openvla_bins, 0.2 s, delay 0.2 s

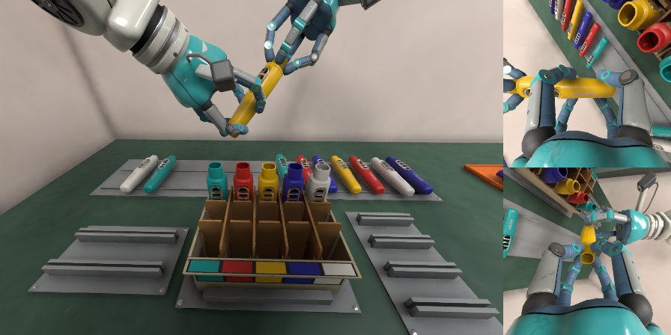R 47 -174 296, -57 82 7, -82 -56 -5, 16, tips 0 -15 123, 16 0 123, 0 15 123, -14 0 123. L -16 -87 298, 57 32 75, 3 91 -41, 44, tips 0 27 122, 30 0 122, 0 -30 122, -28 0 122. Base. Head 0 34. Camera 304, 0 -83 -56

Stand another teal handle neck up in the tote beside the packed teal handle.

146 126 118 146 116 108 3 128 128 128 128 128 128 128 128 128 128 128 128 90 127 128 115 99 121 130 128 127 129 127 128 129 128 131 129 128 128 129 128 128 128 128 128
